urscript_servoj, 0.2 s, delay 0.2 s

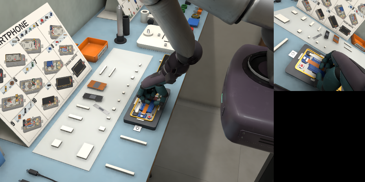R joints -2 71 -29 128 -39 -60 36, 360 -89 18, -11 12 -99, 99 -2 -11, 3, tips 17 33 106, 18 60 108, 7 43 74, -10 40 66, -22 39 59. Torso joints 855. Camera 189 556 674, 25 -71 -66, -94 -34 1
servoj([-0.0311, 1.2431, -0.5121, 2.2377, -0.6787, -1.0406, 0.6285])
rq_move(246)
set_thumb([0.017, 0.033, 0.106])
set_index([0.018, 0.060, 0.108])
set_middle([0.007, 0.043, 0.074])
set_ring([-0.010, 0.040, 0.066])
set_little([-0.022, 0.039, 0.059])
set_torso([0.855])

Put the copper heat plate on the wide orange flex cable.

servoj([-0.0348, 1.2026, -0.5266, 2.2607, -0.7063, -1.0270, 0.6382])
rq_move(244)
set_thumb([0.017, 0.034, 0.106])
set_index([0.018, 0.061, 0.108])
set_middle([0.006, 0.043, 0.074])
set_ring([-0.010, 0.040, 0.065])
set_little([-0.021, 0.039, 0.059])
